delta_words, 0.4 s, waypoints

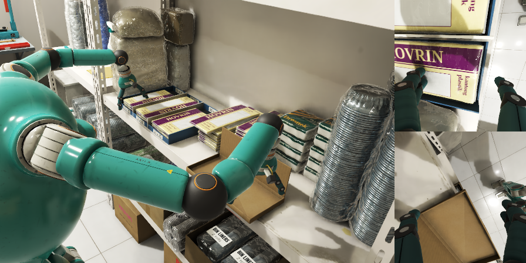R 205 620 720, 0 100 1, -97 0 -23, 126, tips 0 -83 141, 12 82 142, -12 82 142. L -288 669 1445, 17 98 13, -77 22 -60, 126, tips 0 74 145, 12 -73 147, -12 -71 147. Base. Camera 1564, 3 50 87, 100 -5 0

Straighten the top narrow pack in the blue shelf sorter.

R right 0 tipaway 0t500500500i500500500m500500501 L left 10 up 40 near 20 tipnear 1t500499500i500500500m500499500 B500500500
